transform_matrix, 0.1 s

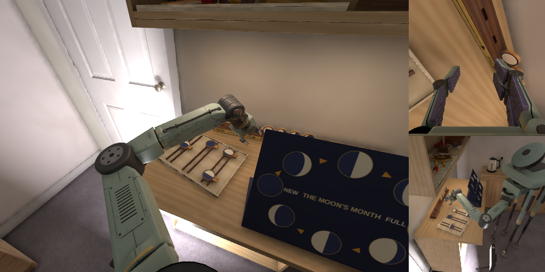R 707 -367 73, 23 -58 -78, 22 -75 63, 58. Base. Camera 239 -23 511, 75 -21 -63, -26 -96 0
matrix: 0.948 0.221 0.229 0.707 0.315 -0.748 -0.584 -0.367 0.042 0.626 -0.779 0.073; gripper: 0.058
base: 0.000 0.000 0.000

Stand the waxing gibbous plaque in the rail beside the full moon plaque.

matrix: 0.842 0.535 0.077 0.700 0.481 -0.676 -0.558 -0.329 -0.247 0.507 -0.826 0.070
